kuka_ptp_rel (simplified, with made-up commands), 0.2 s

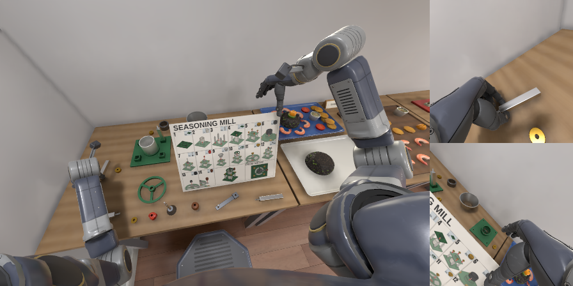R joints 58 77 -49 100 69 -96 15, 503 -278 301, 0 0 -100, 97 25 0, 96, tips 15 -12 123, 21 106 124, 4 106 125, -13 107 122, -28 104 102. L joints 51 18 -31 94 -18 -80 66, 469 460 17, 24 -3 -97, -15 -99 0, 6, tips 15 -31 124, 16 -60 126, 6 -44 74, -10 -40 66, -21 -39 60. Torso joints 628. Base. Camera 108 -13 622, 61 -10 -79, -17 -99 0

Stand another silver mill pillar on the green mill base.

L: GRIP(1.7)
L: SET_thumb({thumb_x 0.1, thumb_y 0.5, thumb_z 0.2})
L: SET_index({index_x -0.4, index_y -0.3, index_z -0.6})
